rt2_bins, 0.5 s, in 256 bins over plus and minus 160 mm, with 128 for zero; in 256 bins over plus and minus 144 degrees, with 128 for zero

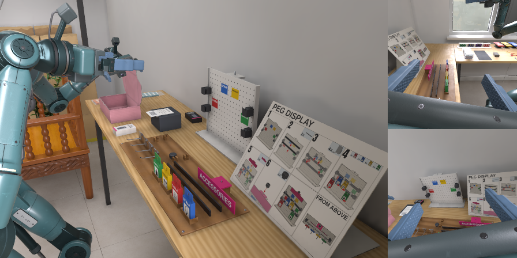R 421 -145 444, 78 60 -17, 61 -79 -2, 110. L 380 311 313, 31 -94 -14, -94 -28 -21, 110. Base. Camera 494 -845 574, 11 91 -39, 99 -12 0

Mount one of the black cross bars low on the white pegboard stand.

0 128 128 128 128 128 128 0 128 128 128 128 128 128 0 165 67 134
